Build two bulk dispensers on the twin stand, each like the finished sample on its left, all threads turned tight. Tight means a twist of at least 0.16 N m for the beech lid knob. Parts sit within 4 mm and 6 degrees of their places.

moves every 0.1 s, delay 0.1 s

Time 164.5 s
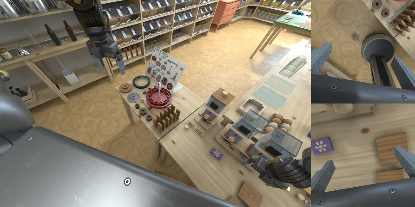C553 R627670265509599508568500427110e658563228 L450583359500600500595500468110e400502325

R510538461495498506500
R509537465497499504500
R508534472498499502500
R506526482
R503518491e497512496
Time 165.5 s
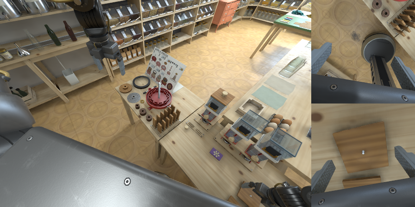C553 R633696243500600500570500429110e657575216 L450584359500600500595500468110e400502325

R499512500
R500517499
R501519500
R500517500
R499512500
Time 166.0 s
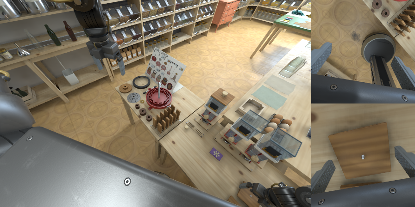C553 R633703243499600500570500429110e656579218 L450584359500600500595500468110e399502325

hold
R500501500
hold
hold
R500500500500501500485
hold
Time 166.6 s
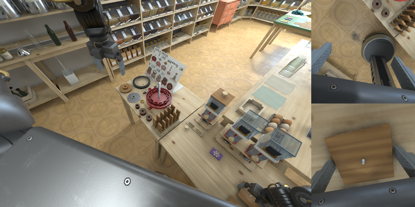C553 R633706243499600500570500429110e655582220 L450584359500600500595500468110e400502325

R500500500500500500500
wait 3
R500500500500500500495
hold
hold
R500491500
R500480500
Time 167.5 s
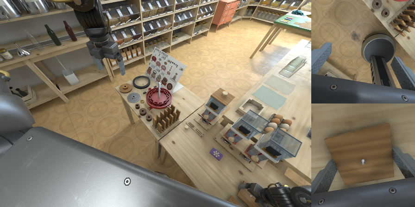C553 R633706243500600500570500428099e655582220 L450584359500600500595500468110e400502325

R501466500
R500454501
R500447502
R501446502500501500500
R502445505
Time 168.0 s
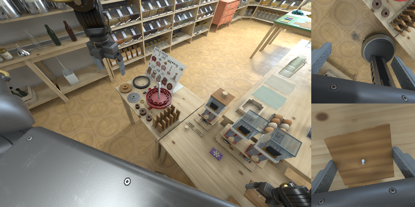C553 R633687244500600500570500428099e658569211 L450584359500600500595500468110e399502325

R502445506499501500500
R503446508499502500500
R504446510
R504446512499502500500
R505447514499502500500
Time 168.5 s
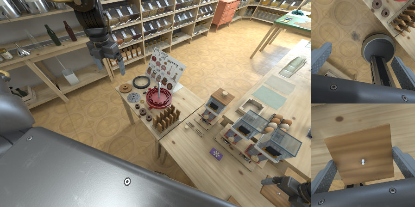C553 R634657247500600501568501427099e659557200 L450584359500600500595500468110e400502325

R507449519
R508452522500502501500e502486512 Le500500500
R509459525e503481518 Le500500500
R509467525500501500500e502477521 Le500500500
R510472526499501500500e501475524
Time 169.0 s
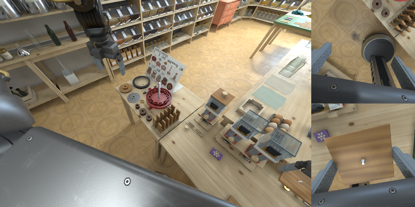C553 R638631257499600501566501425099e659550203 L450584359500600500595500468110e400502325

R513474534499502500500e500473531
R516478544e498470539
R518489549500501499500e496477544
R519500550e495487544
R517510545e494495542
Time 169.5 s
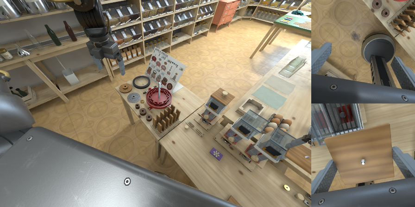C553 R646620277499600499564500423099e659536221 L450584359500600500595500468110e400502325

R514515538501500500500e494501536
R510516525e496505524
R505513514e498505513
R502507505
hold
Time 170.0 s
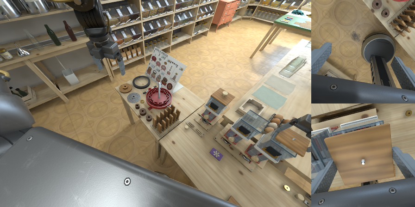C553 R652626294499600500564500423099e656536238 L450584358500600500595500468110e399502325

hold
R499500500
hold
hold
R500502500
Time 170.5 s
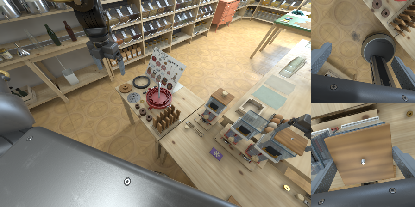C553 R652627295500600500564500423099e656536238 L450584359500600500595500468110e399502325

R500506500
R500509500
R500510500
R500507500
hold
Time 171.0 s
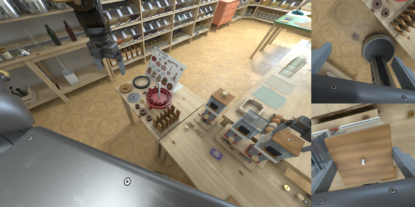C553 R652631295500600500564500423099e656538239 L450584359500600500595500468110e399502325

hold
hold
hold
hold
hold
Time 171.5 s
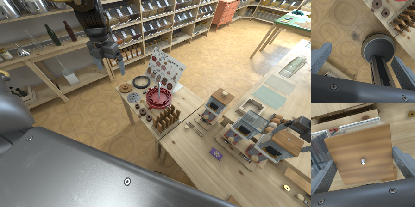C553 R652631295500600500563500423099e656538239 L450584359500600500595500468110e400502325

hold
hold
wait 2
R500500500500500500511
hold
hold
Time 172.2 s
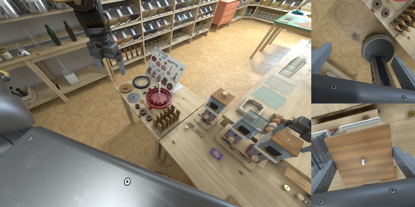C553 R652631295500600500563500423109e656538239 L450584359500600500595500468110e399502325

hold
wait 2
R500492499
R499484499
R498479497
R495478494
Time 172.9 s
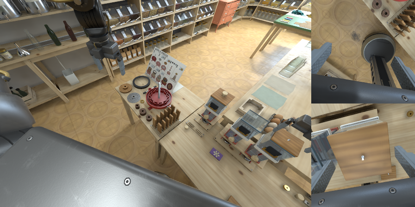C553 R652627295500600500564500423110e656537238 L450584359500600500595500468110e399502325

R488485482
R480497471
R475510463e506505471
R474519460
R473525460
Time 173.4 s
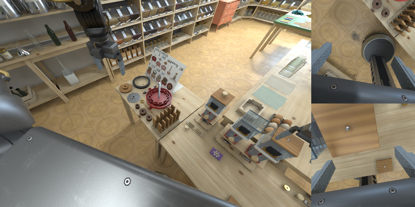C553 R643625281500600500564500423110e658536228 L450584359500600500595500468110e400502325

R473529462
R474531463
R475532464
R476533464
R476534465
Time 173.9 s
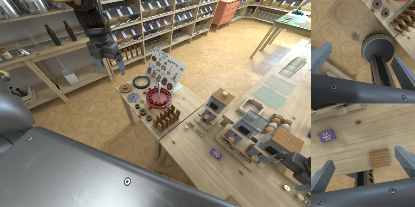C553 R629641261500600500563500423110e660545216 L450584359500600500595500468110e400502325

R477535467e500524489
R478537467e498529489
R478538468e498527492
R479538469
R480540470
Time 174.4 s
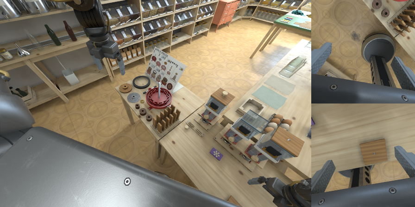C553 R617661243500600500564500423110e660558212 L450584359500600500595500468110e399502325

R481542472e496527495
R482544474
R484544476
R487543481
R490539486e492528499
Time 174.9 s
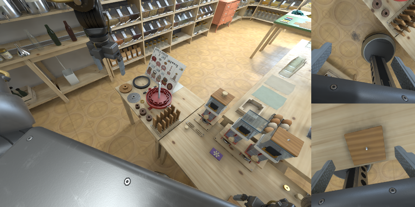C553 R608684229500600499563499423110e657573211 L450584359500600500595500468110e399502325

R494530493e493522498
R497519497e495514500
R499510499
hold
hold
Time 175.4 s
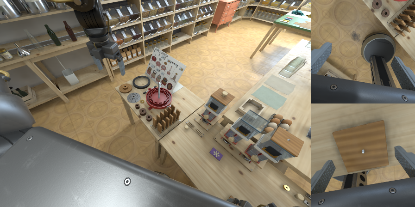C553 R606696226500600500564500423110e654584212 L450584359500600500595500468110e399502325

hold
R500505500
R500511500
R500517500
R500519500
R500516501
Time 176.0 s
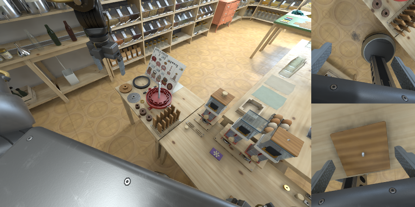C553 R606701226500600500563500423110e653586213 L450584359500600500595500468110e400502325

R500511500
R500506500
hold
hold
hold
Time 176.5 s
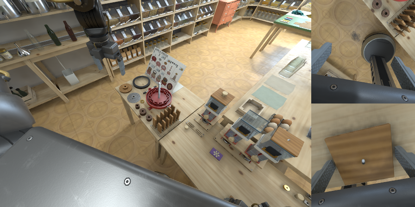C553 R606706226500600500564500423110e652590214 L450584359500600500595500468110e400502325

R500500500500501500485
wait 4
R500500500500500500495
hold
hold
R500491500
R500479500
